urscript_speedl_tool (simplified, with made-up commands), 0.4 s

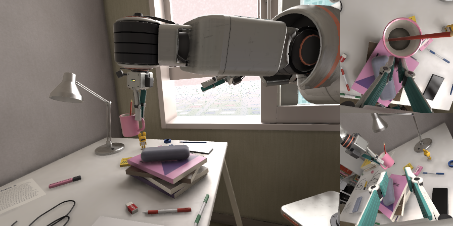R 167 48 900, -95 32 -8, 7 43 90, 40. L -138 138 757, -15 99 7, 39 -1 92, 10. Camera 379, -2 18 98, 100 9 0

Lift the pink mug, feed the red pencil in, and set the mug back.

right: speedl(in_tool([0.000, 0.000, 0.000, 0.00, 0.00, 0.00]), a=5)
right: rq_move(184)
left: speedl(in_tool([0.158, -0.107, 0.080, 0.14, 0.01, -0.70]), a=5)
left: rq_move(255)
